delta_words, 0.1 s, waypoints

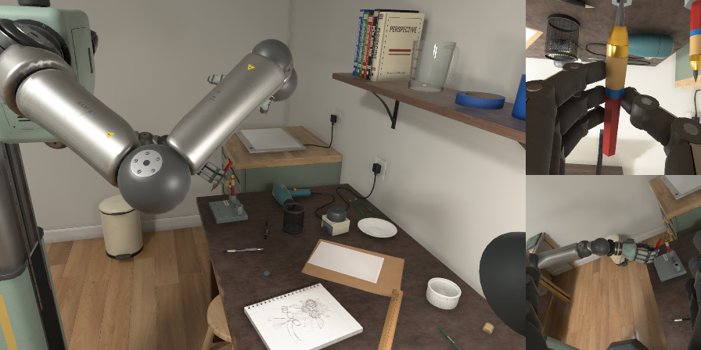R -50 166 945, -35 25 90, 89 38 24, 126, tips 0 -75 145, 23 74 147, 0 74 147, -23 74 147. L -147 564 1347, 80 57 20, -25 0 97, 7, tips 0 13 144, 23 -13 147, 0 -12 146, -23 -11 147. Base. Camera 1520, 1 38 92, 100 -3 0

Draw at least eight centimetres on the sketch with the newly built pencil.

R left 1 away 2 L left 1 down 1 away 2 tipaway 0 close 7t500475486i500517492m500516493r500516493 B502495485
